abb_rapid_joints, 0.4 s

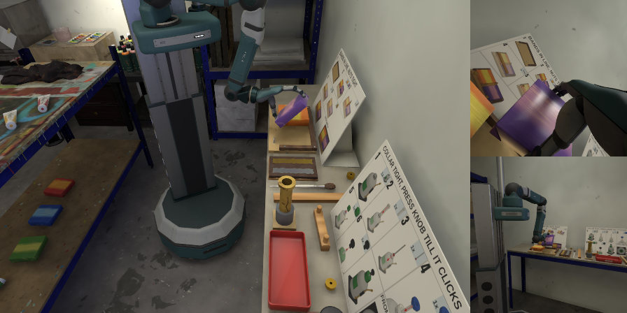R joints -53 87 114 -106 -11, 347 387 143, 55 53 -65, 27 62 74, 96, tips 16 -24 115, 21 119 116, 4 117 120. Torso joints 898. Base. Camera 1214 -153 735, -73 25 -64, 37 93 -6
MoveAbsJ [-52.5,86.8,113.7,-106.4,-11.5], vmax, fine, tool0;
g_MoveTo 96.0;
Set_thumb [15.8,-23.9,115.5];
Set_index [21.5,118.7,115.6];
Set_middle [4.4,117.4,119.6];
Set_torso [897.9];
Set_base [0.0,0.0,0.0];

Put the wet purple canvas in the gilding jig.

MoveAbsJ [-50.1,91.5,108.0,-105.2,-11.6], vmax, fine, tool0;
Set_thumb [13.6,-23.0,116.5];
Set_index [21.3,115.9,116.9];
Set_middle [4.5,110.7,121.4];
